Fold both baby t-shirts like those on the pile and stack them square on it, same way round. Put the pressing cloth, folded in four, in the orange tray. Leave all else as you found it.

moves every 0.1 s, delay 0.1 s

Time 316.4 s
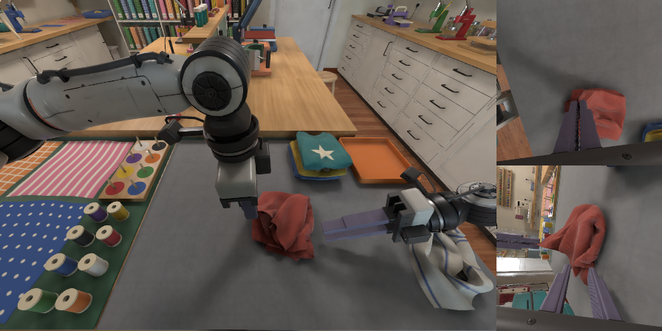C545 R541597299410544499544590500031e637539239 L502585302513599500499500600004e419533303 E500546

R501488501500500492500
R501488500500500493500
R501489500500499493500
R501491500500499493500
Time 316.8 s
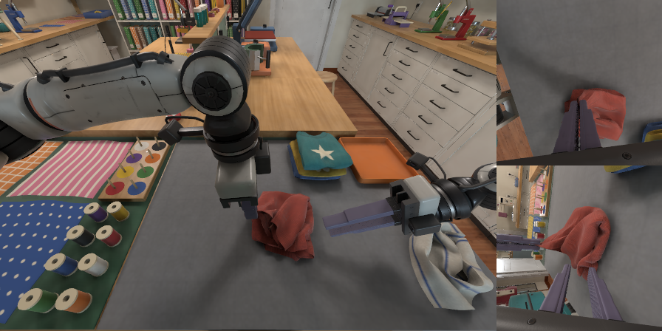C545 R542593299416554499554584501031e637538238 L502585302513599500499500600004e419533303 E500546

R500493500500500493500
R500495500500500493500
R499495500500500492500
R498495500500500492500
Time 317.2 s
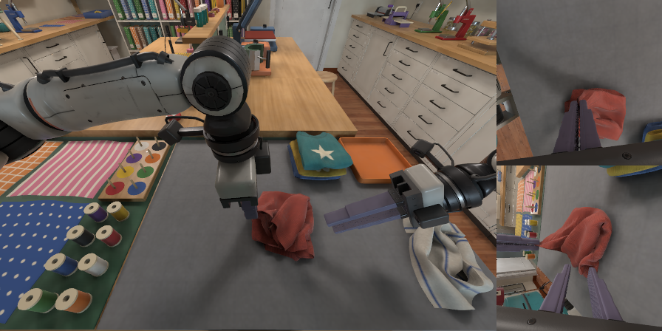C545 R542590299422563499563578501031e637537239 L502585302513599500499500600004e419533303 E500546

R498495501500500493500
R497495501500500493500
R496496501500500493500
R495496501500500493500
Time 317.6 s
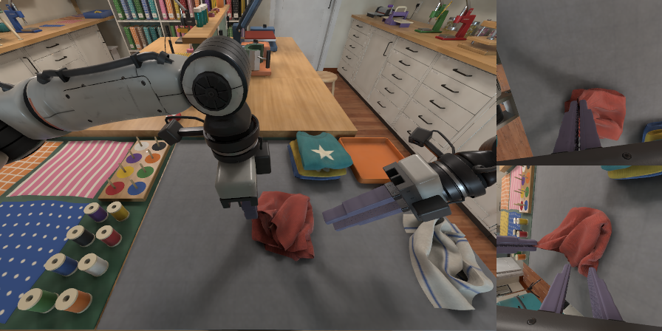C545 R541587299430572499572570501031e636535243 L502585302513599500499500600004e419533303 E500546

R495496500500500492500
R494496501500500492500
R493497501500500493500e495487516
R494498501500500493500
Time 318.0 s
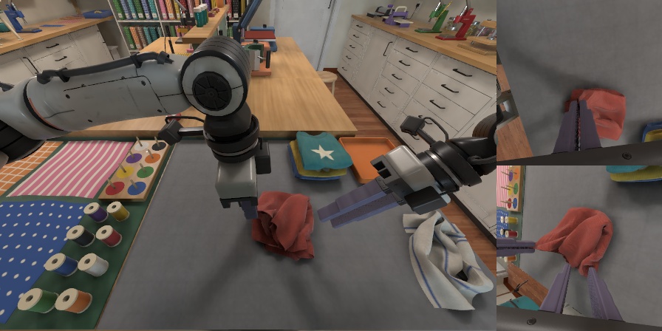C545 R538586300439579499579561501031e634530250 L502585302513599500499500600004e419533303 E500546

R494498501500500493500
R494498501500500494500
R494499500500500495500
R495500500500500496500
